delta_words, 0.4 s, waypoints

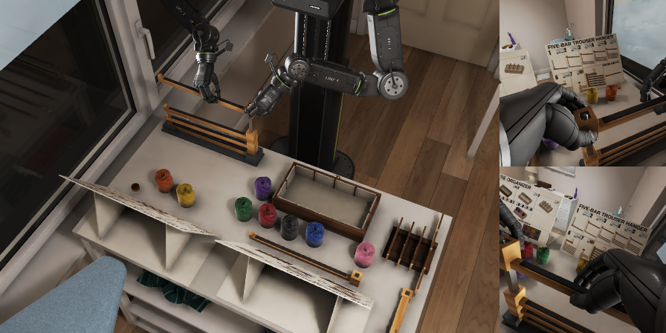R -153 1221 1224, 34 91 -26, -48 -7 -88, 13, tips 12 25 104, 19 50 105, 5 50 106, -8 36 47, -18 35 43. L -40 1211 1163, -51 82 26, 46 1 89, 23, tips 13 -20 104, 19 -56 105, 5 -56 105, -8 -34 48, -18 -34 44. Base. Camera 1463, -3 79 61, 100 4 0

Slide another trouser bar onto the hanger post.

R right 0 tipaway 0 open 6t500497500i500504500m500503500r500500500l500500500 L right 0 tipaway 1 close 15t501484495i499507498m500509497r500500500l500500500 B500500500
